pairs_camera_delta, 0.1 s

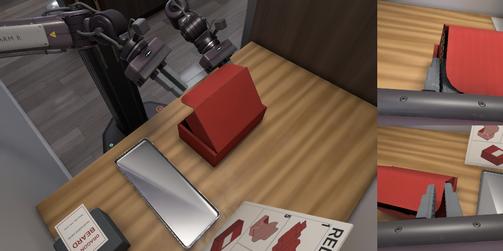R -21 -88 562, 75 63 21, -48 74 -48, 13. L 153 -139 703, 66 75 -2, -70 60 -39, 2. Base. Camera 1448, -4 -55 -84

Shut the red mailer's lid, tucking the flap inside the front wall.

R: position x=+36 y=-23 z=+13 rotation rx=+1.2 ry=-6.3 rz=-4.3 | L: position x=+1 y=+0 z=+1 rotation rx=+0.1 ry=-0.1 rz=+0.0 grip=-2 | base forward=+0 left=+0 turn_left=+0.0
